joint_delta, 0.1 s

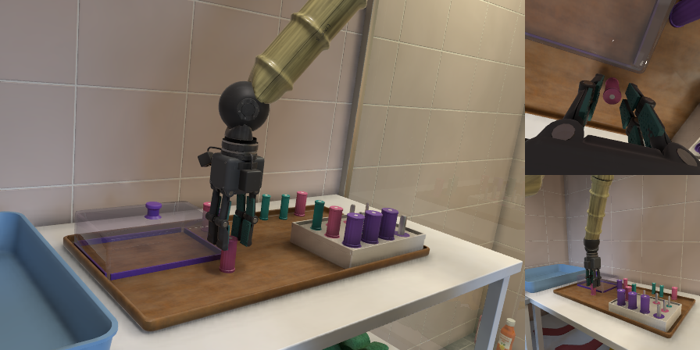R joints 128 1 29 104 137 36 -118, 698 21 73, 1 0 -100, -12 -99 0, 39. Torso joints 686. Camera 96 612 372, 66 -72 -21, -72 -69 11

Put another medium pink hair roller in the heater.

R496498498500496494504500
